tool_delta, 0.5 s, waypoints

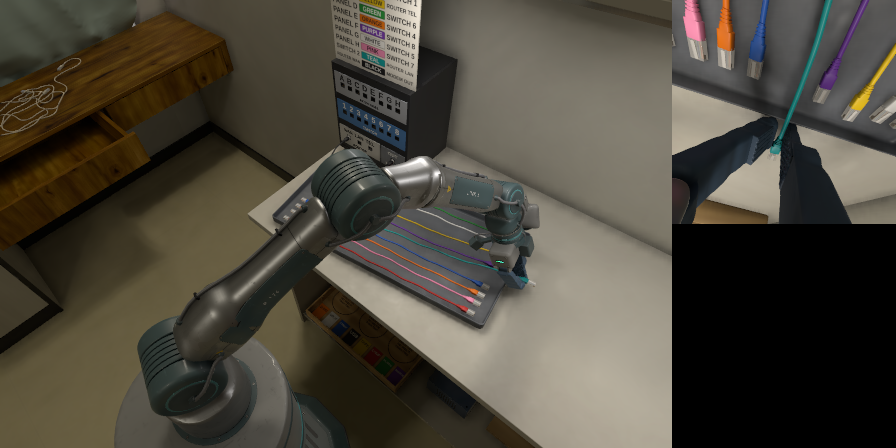R 350 896 542, 33 92 -21, 54 0 84, 10. Base. Camera 1681, -7 77 64, 100 9 0

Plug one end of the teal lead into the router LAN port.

R486496310492494494490 B500500500
